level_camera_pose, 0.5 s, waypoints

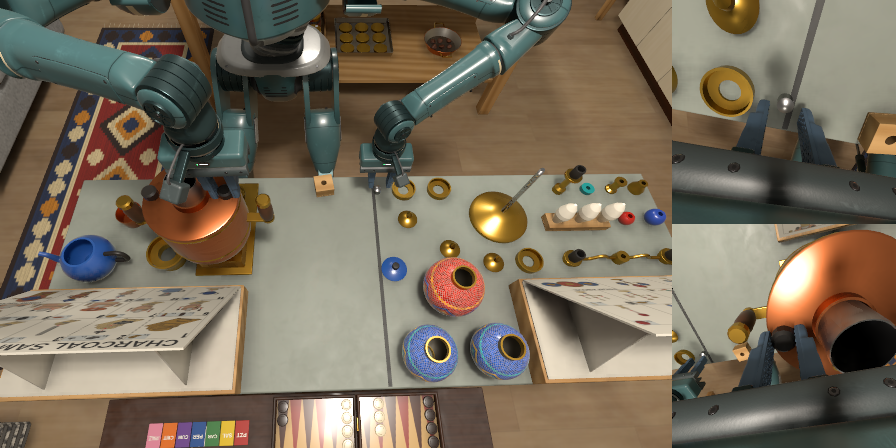R -170 503 303, 1 100 0, -100 1 -6, 24. L 124 725 465, 1 100 -1, -100 1 -3, 31. Base. Camera 770, 2 90 44, 100 -2 0
R457626326501600500400501494024 L531681366501600499400501497031 B500500500

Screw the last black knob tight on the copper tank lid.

R457626326500600500457500590019
